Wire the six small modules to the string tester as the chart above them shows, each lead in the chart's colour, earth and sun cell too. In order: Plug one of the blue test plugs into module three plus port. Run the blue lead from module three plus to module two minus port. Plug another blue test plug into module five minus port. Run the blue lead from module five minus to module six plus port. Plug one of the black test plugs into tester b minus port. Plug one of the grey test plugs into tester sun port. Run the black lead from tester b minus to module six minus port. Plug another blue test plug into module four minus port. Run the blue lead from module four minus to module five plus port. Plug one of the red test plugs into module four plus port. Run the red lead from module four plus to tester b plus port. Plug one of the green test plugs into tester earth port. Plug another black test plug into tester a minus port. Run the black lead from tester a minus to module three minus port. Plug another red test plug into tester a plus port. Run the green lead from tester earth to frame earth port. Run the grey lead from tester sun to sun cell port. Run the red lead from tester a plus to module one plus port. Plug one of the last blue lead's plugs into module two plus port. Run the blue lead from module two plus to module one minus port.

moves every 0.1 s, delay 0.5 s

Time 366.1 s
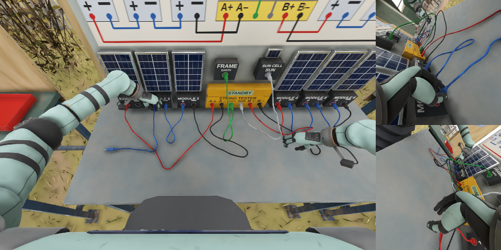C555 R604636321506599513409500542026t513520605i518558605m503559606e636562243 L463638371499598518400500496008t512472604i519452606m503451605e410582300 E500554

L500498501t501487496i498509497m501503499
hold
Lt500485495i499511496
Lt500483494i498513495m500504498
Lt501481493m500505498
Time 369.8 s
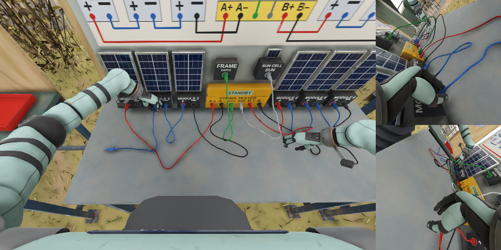C555 R604636321506599513409500542026t513520605i518558605m503559606e636562243 L462638371500599513400500499009t513474604i518454606m503450606e412581302 E500554

L496498506t504469484i497520489m501513494
L495498508t504466481i497523487m501515493
L495499509t505463478i497526485m500516492
L495499511t505462477m499517491
L494499513
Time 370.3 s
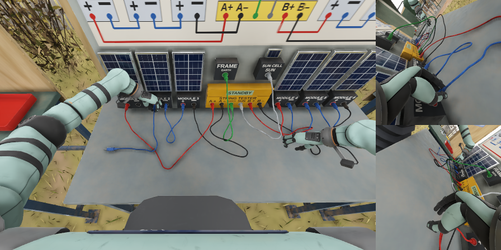C555 R604636321506599513409500542026t513520605i518558605m503559606e636562243 L462638371500599512400500499006t513470604i519454606m503450606e412581302 E500554

L493500512i497527484m504518491
L492499511
hold
L494500511
L497500510
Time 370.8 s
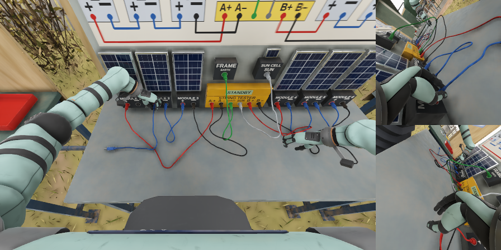C555 R604636322505599513409499542026t513520605i518558605m503559606e635563245 L461638374501599512400501500005t513469604i519453606m500449606e415581306 E500554

L499499505
L500499499
L500500499
hold
L500499500
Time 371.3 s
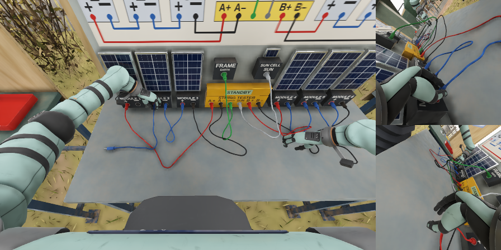C555 R603636322505599514409499542026t513520605i518558605m503559606e635562246 L460638375501599511400501500005t515467604i520450606m503447607e416580307 E500554

hold
Lt503471484i497522489m501515493
L499498500t501489496i499508497m500505498
L499497500t501500500i500499500m500499500
L499497500t500501500i499498500m500498500
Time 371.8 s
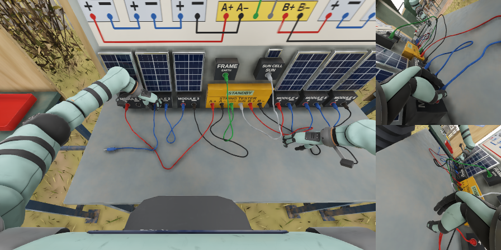C555 R604636322506599513409500542026t513520605i518558605m503559606e636563244 L462638373500599512400501500005t514467604i519451606m503448607e414581303 E500554

L499496499i500498500m500498500
L499492497t500501500i500498500m500498500
L499488494500498500500t499505499i500495499m500495499
L497483485500492500500t499510500i499492499m501493499
L494479476500484500500i499494499m501497499
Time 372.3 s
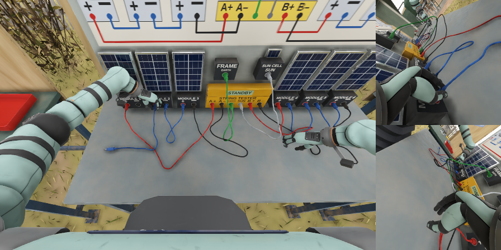C555 R604636322506599513409500542026t513520605i518558605m503559606e636562244 L462637373500599512400500499007t514469604i519451606m503448607e414581303 E500554

L488480470500478499500i499497500
L483484466500475499500t499502500
L477488466500473499500
L473491467500473498500
L470495468500474499500
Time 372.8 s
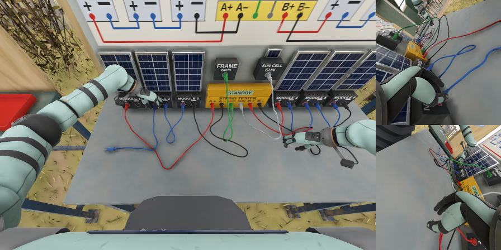C555 R604636321505599513409500542026t513520605i518558605m503559606e636562243 L461633369499599512400500493019t514475604i519444605m503441606e407579300 E500554

L467498469500474499500
L465501471500473499500
L464505473500473500500
L465509475500473500500
L467512478500473500500
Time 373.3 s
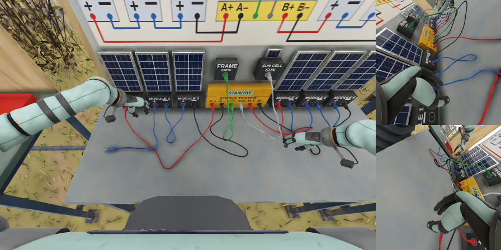C555 R604636321506599513409500542026t513520605i518558605m503559606e636562244 L451625353495599512415501448026t513480604i518441605m504441606e385573283 E500554

L470517481500473500500
L474522484501473500500
L480527488501473501500
L486528491500474501500
L492524494500480501500
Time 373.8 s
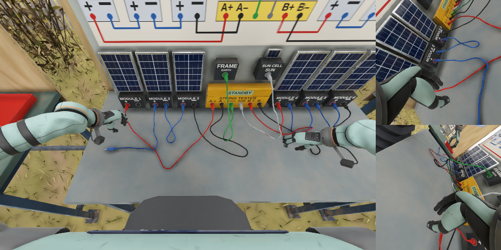C555 R604636322506599513409500542026t513520605i518558605m503559606e636562244 L432627337490599508451503413026t513480604i518441605m504441606e373569263 E500554

L497517498500487500500
L499509500500494500500
L500502499
hold
hold
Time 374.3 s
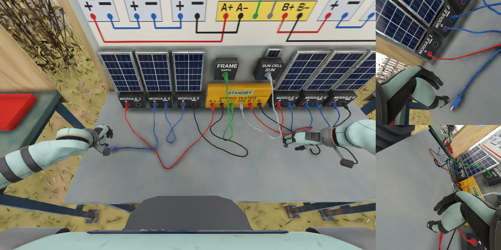C555 R604636322506599513409500542026t513520605i518558605m503559606e636563244 L419640329487599503500503400026t513480604i518441605m504441606e374579253 E500554

L500505499500500501500
L500511500500499502500
L499513500500499502500
L499514499
L500512499
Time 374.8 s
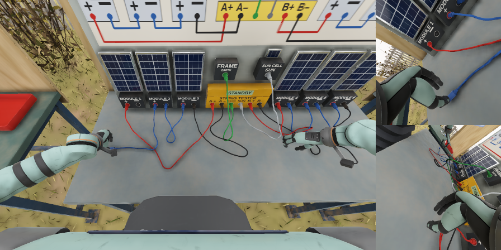C555 R604636322506599513409500542026t513520605i518558605m503559606e636563244 L418645329486599502512504401026t513480604i518441605m504441606e376585252 E500554

L500509499
L499506499
L500503500
hold
hold
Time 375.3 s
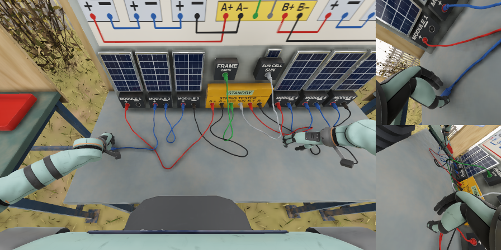C555 R604636322506599513409500542026t513520605i518558605m503559606e636563244 L418652329484599502513504401026t513480604i518441605m504441606e379589252 E500554

hold
L499500499t501496501i500505500m500506500
hold
Lt501495500i500506500m500506499
Lt501493500i500506500m500506500
Lt501493500i500506500m500506500
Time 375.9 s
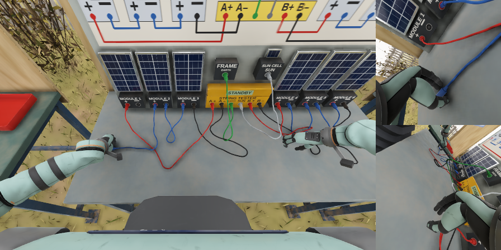C555 R604636322506599513409500542026t513520605i518558605m503559606e636563244 L418654329484599502513504401026t512480604i518441605m504441606e380591252 E500554

Lt501493500i500506500m500505500
Lt501492499i500506499m500506499
Lt501493498i500503499m500502499
Lt502486495i499507497m500504498
Lt503479492i499511495m500506497
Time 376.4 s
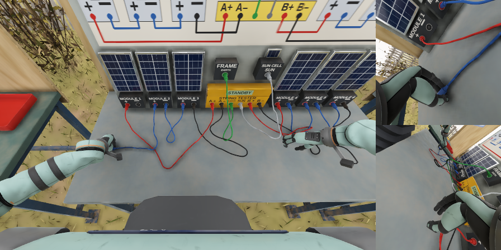C555 R604636322506599513409500542026t513520605i518558605m503559606e636563244 L418654329484599502513504401014t512476605i518449606m504449606e379591252 E500554

Lt503478492i499512495m500507497
hold
L499498500
L499493500
L500484500500503500500t502482494i499511496m501506497
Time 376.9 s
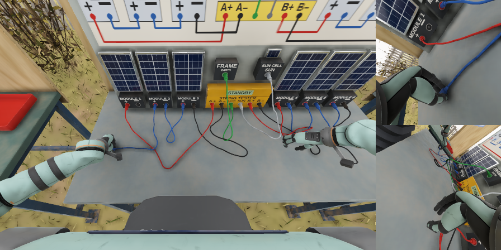C555 R604636322506599513409500542026t513520605i518558605m503559606e636563244 L418654329484599502513504401009t512474605i518452606m504452606e380591252 E500554

L501473500500509500500t502485495i499509496m501505497e487476505
L502468501500516500500
L505469503499522500500t502484494
L509473507499525499500t502482494i499511496m500506497
L511477511499526499500t502480493i499512495m500507497
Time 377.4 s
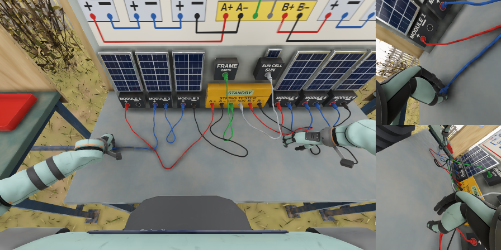C555 R604636322506599513409500542026t513520605i518558605m503559606e636563244 L418652329484599502512504401008t512473605i518452605m503452606e379590252 E500554

L514481513499527499500i499513495
L516486516499527499500
L517489518499527499500
L518492520499526499500
L518496522499526500500
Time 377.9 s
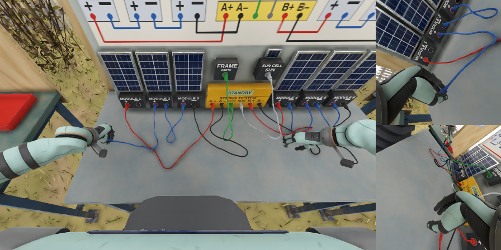C555 R604636322506599513409500542026t513520605i518558605m503559606e636562244 L422637332486599506475503403008t512473605i518452605m504452605e372574255 E500554

L517499523499526500500
L516501524500526500500
L516503525500527500500
L514505525499527500500
L511506526500526500500
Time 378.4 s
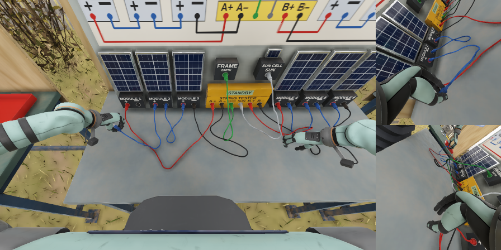C555 R604636322506599513409500542026t513520605i518558605m503559606e636562244 L430632341490599510435501424008t512473605i518452605m504452605e373565267 E500554

L508506525500525500500
L505507523500523500500
L502505519500516500500
L500501512
L499498506501501501500
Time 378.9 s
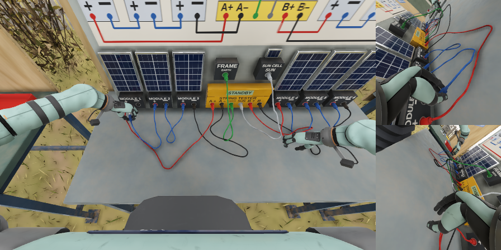C555 R604636321506599513409500542026t513520605i518558605m503559606e636562244 L440635356496599512405500470008t512473605i518452605m504452605e383569284 E500554

Lt502483494i499511496
Lt502486496i499509497m500506498
hold
hold
L500499500501500500500t502485495i500510496
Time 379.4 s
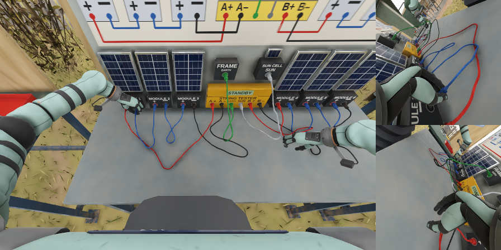C555 R604636321506599513409500542026t513520605i518558605m503559606e636562243 L442637367500599512400500499008t512473605i518452605m504452605e399575296 E500554

L500499501503501500500
L499499502503501500500
L499499503
L500499503
L500499503
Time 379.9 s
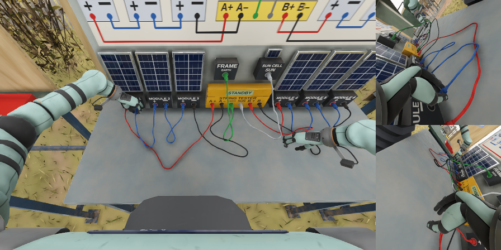C555 R604636321506599513409500542026t513520605i518558605m503559606e636562243 L442637367500599513400500499008t512473605i517452606m504452606e399575297 E500554

L499498503
L499498502501500500500
L499498503t501484495
L499499499500500500500t501482494i499511496m500506497
Lt500482494
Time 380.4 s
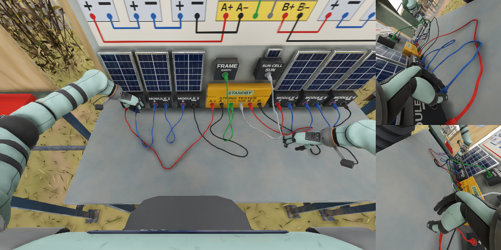C555 R604636321506599513409500542026t513520605i518558605m503559606e636562243 L442638369500599516400500500008t512473605i518452605m504452606e400576297 E500554

hold
hold
hold
hold
L499498495t501485495i498509496m500505497
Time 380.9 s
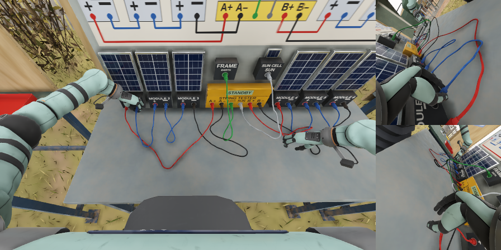C555 R604636322506599513409500542026t513520605i518558605m503559606e636562244 L442637370500599516400500500008t513473605i519452605m504452606e401576299 E500554

L499498493
L500498494499499500500
L501497496498499500500
hold
hold
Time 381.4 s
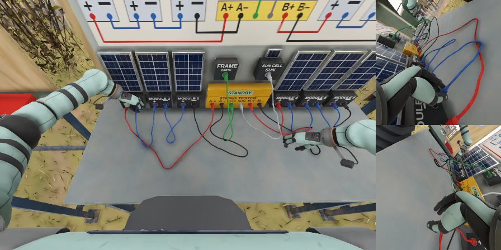C555 R604636321506599513409500542026t513520605i518558605m503559606e636562243 L442637370500599516400500500008t512473605i519452606m504452605e401576298 E500554

L500498499
hold
hold
L499499500501500499500
L500499501502500499500
L500499501
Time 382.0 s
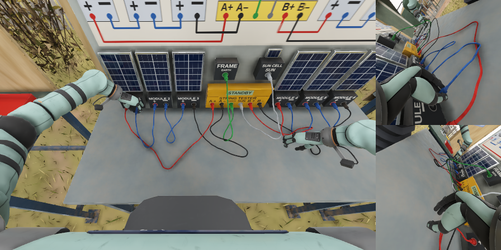C555 R604636321506599513409500542026t513520605i518558605m503559606e636562243 L442637368500599514400500499008t512473605i518452605m503452605e399575297 E500554

L499499502
L500499502
L500499502
L499498503
L499498503
Lt500484495i499511496m500506498
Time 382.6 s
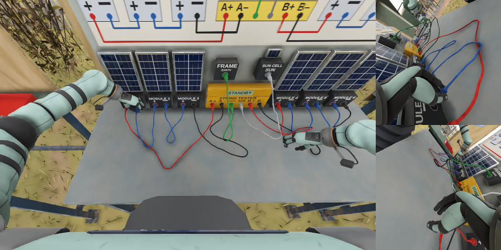C555 R604636321506599513409500542026t513520605i518558605m503559606e636562243 L442637369500599516400500499008t512473605i518452605m503452605e399576297 E500554

Lt500482494i499512495
Lt500480492i499514494m500507497
Lt500480493
hold
Lt500481493
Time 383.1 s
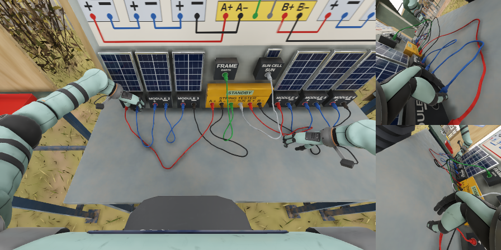C555 R604636322506599513409500542026t513520605i518558605m503559606e636562244 L442637370500599516400501500008t513473605i518452605m503452605e401576299 E500554

hold
L499498500
L499498496
L498499495
L497500495t500483494i500512495
L497500495t500486496i500510497m501506498
L499499497
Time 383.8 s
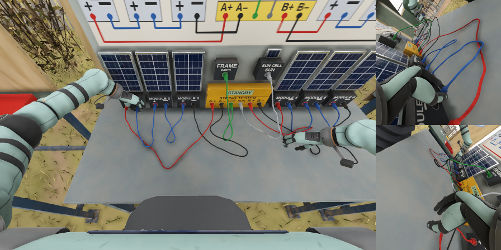C555 R604636322506599513409500542026t513520605i518558605m503559606e636563244 L442637371500599516400500500008t513472605i517452605m503452605e401576299 E500554

hold
Lt501485495
hold
L499498499500498500500
L499498498502494500500
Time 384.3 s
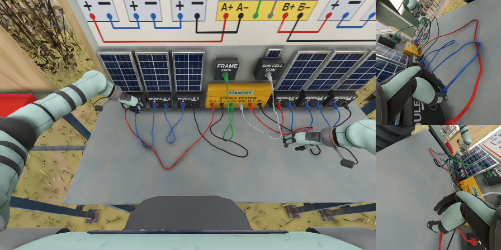C555 R604636321506599513409500542026t513520605i518558605m503559606e636562243 L442638368500599516400500499008t511473605i518452605m503451606e399576296 E500554

L499499498502493500500
hold
L499499500
L500499502
L500498503
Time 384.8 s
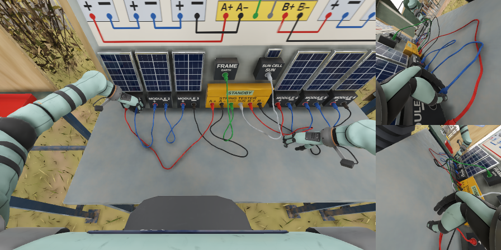C555 R604636321506599513409500542026t513520605i518558605m503559606e636562243 L442637368500599516400500497008t510473605i518453606m504451606e399576296 E500554

L500498502t503485495i499509496
L499499502
L499499502
L499498502
hold
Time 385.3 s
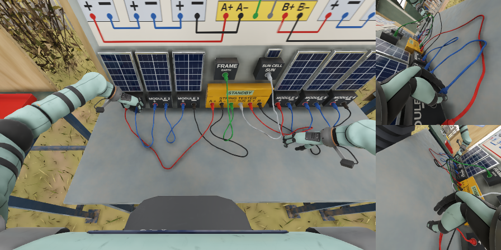C555 R604636321506599513409500542026t513520605i518558605m503559606e636562243 L442638369499598517400500492008t510473605i518453606m504451606e398576295 E500554

hold
Lm500506497
L499499500
L500499501t503484495
L500498502t503482494i499511496m500507497
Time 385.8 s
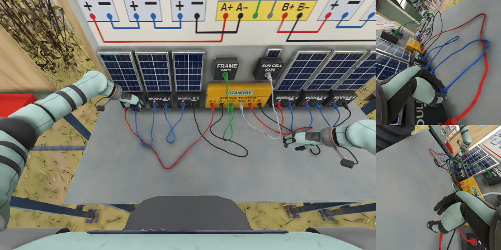C555 R604636321506599513409500542026t513520605i518558605m503559606e636562243 L442637371499598517400500492008t511473605i518453605m504451606e399576297 E500554

L499498503t503480493i499512495m501508496
hold
L499499501
hold
hold
L499499500t502484495i499509496m500506497
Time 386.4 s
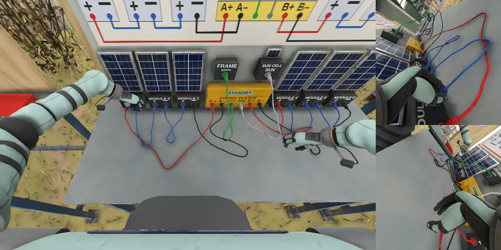C555 R604636321506599513409500542026t513520605i518558605m503559606e636562244 L442637372499598517400500492008t511473605i518453605m503451605e400576297 E500554

L499499501t501495499i500503499m500502499
L499499502t500501500i500499500m500499500
L499499501t500501500i500499500m500499500
L499499497497504500500t499502500i500498500m500498500
L498500493494507500500t499502500i500498500m500498500
L498500494496505500500t500504500i500494500m500495500
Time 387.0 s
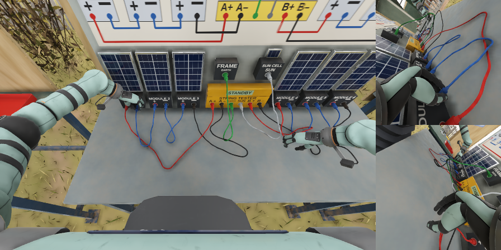C555 R604636321506599513409500542026t513520605i518558605m503559606e636562244 L442637372499598517400500492008t512473605i518453605m504452605e401576298 E500554

Lt501502500
Lt501500500i499497500m499497500
hold
Lt501494500i499504500m499503500
Lt500492500i500506500m500505500
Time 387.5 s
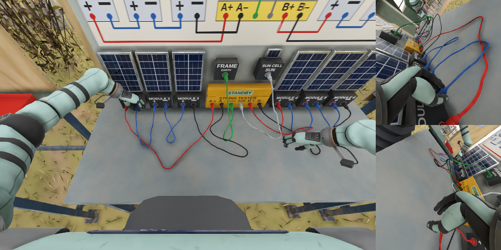C555 R604636321506599513409500542026t513520605i518558605m503559606e636562243 L442638371500599513400500498014t512476605i519450606m504449605e403576299 E500554

Lt500492500i500506500m500505500
Lt500493500i500506500m500506500
Lt501490497i500506498m500503499
Lt503475489i499515493m500508496
Lt505463477i498523487m501513492
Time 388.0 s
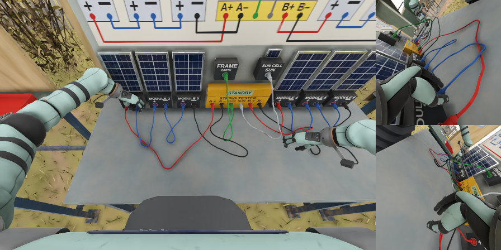C555 R604636321506599513409500542026t513520605i518558605m503559606e636562243 L442638371500599512400500499018t512476605i518446606m503445605e403576300 E500554

L499499499t506461475i498525486m501515492
Li498526486m501516492
L498498502t506462476m500515493
L497498505
L496498507
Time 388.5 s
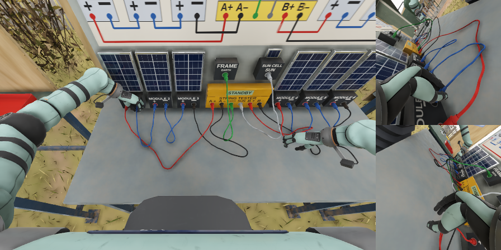C555 R604636321506599513409500542026t513520605i518558605m503559606e636562243 L441638371500599512400500499007t513470605i518451605m503449606e403576300 E500554

L496498508
L496499510
L495499511
L494499510
L494499510
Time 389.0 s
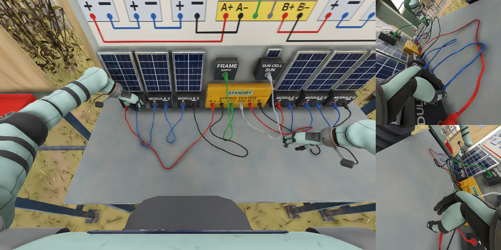C555 R604636321506599513409500542026t513520605i518558605m503559606e636562244 L441638372500599512400500499006t513468604i518451605m504448606e405576301 E500554

L496499510
L498499509
L500499504
L501499499
L501499498
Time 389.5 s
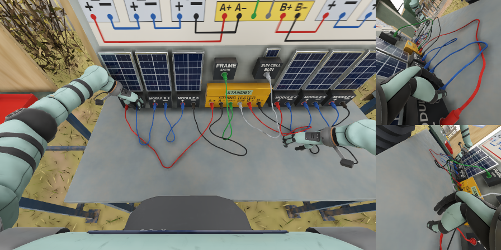C555 R604636322505599514409499542026t513520605i518558605m503559606e635563246 L440638375500599512400500500005t514467604i519450606m504447607e408576305 E500554

hold
L501498500
hold
Lt504471484i498521490m501513494
L500498500t501489496i499507497m500504498
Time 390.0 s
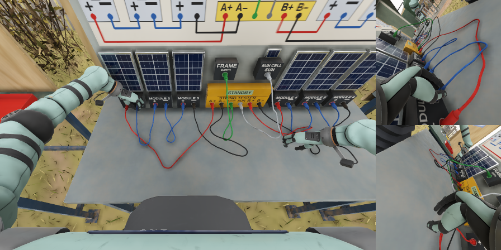C555 R604636322506599513409500542026t513520605i518558605m503559606e636562244 L441638373500599512400500500005t513467604i519450606m503447607e406576302 E500554

L500497500t500501500i500499500m500499500
L500496500i500498500m500498500
L500495499t500501499i500498500m500498500
L500492497t500501500i500498500m500498500
L499488493t500506500i500495500m500495500
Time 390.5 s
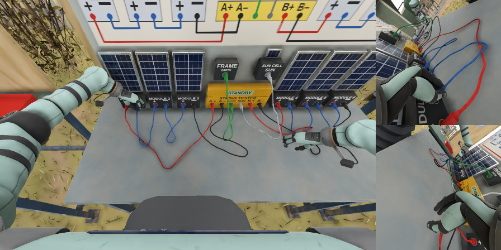C555 R604636322506599513409500542026t513520605i518558605m503559606e636562244 L441638372500599512400500499005t513467604i518450606m503447606e405576301 E500554

L496483481500497499500t500510500i500493499m500493499e473489485
L492479468500494499500m500496499
L485483459500493500500t500505500i499497500m500500499
L478490456500493500500
L472496457500493499500m500502500
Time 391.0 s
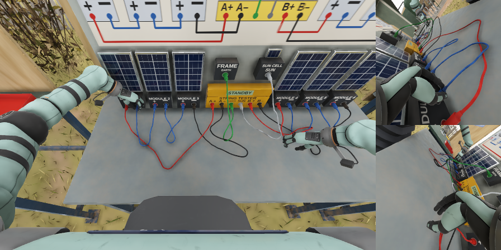C555 R604636321506599513409500542026t513520605i518558605m503559606e636562243 L441636372500599512400500499011t513470604i518447606m503445606e404575300 E500554

L469501460500493499500i500501500
L467503462500493499500
L466505463499493500500
L465507464499493500500
L464508466500493500500
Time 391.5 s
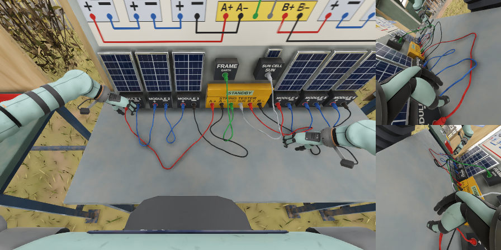C555 R604636321506599513409500542026t513520605i518558605m503559606e636562243 L435628355498599513401500489026t513480604i518441606m503440605e384568285 E500554

L463509467500492500500
L464509469500491500500e492480472
L472507476500490500500
L481505484500490500500
L490502491
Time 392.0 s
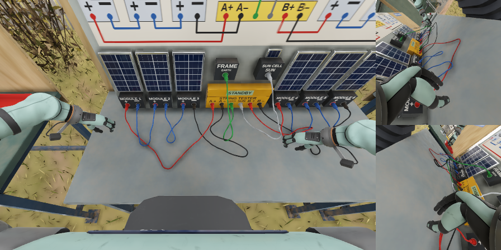C555 R604636321506599513409500542026t513520605i518558605m503559606e636563244 L417631335497599513403500475026t513480604i518441606m503441605e371561263 E500554

hold
L500499500500500501500
L500499500
hold
L500498499
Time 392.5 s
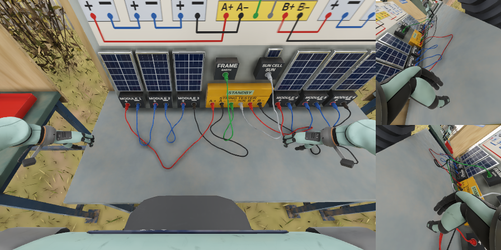C555 R604636322506599513409500542026t513520605i518558605m503559606e636562244 L401635321495599513409501458026t513480604i518441606m503441605e367551249 E500554

hold
hold
hold
hold
hold
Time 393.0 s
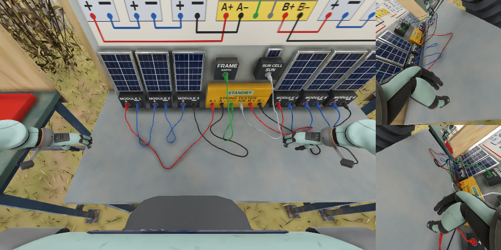C555 R604636322506599513409500542026t513520605i518558605m503559606e636562244 L400635320494599513410500457026t513480604i518441606m503441605e367551248 E500554

hold
hold
hold
hold
hold
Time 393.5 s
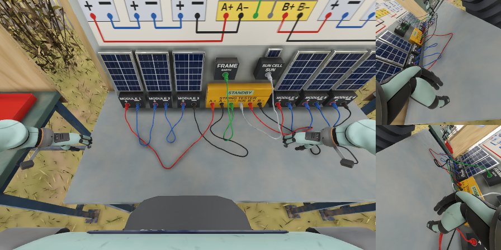C555 R604636322506599513409500542026t513520605i518558605m503559606e636562244 L400635320494599513410500457026t513480604i518441606m503441605e367551248 E500554

hold
hold
hold
hold
hold
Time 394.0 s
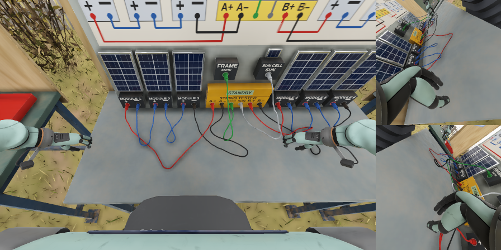C555 R604636322506599513409500542026t513520605i518558605m503559606e636562244 L400635320494599513410500457026t513480604i518441606m503441605e367551248 E500554

done
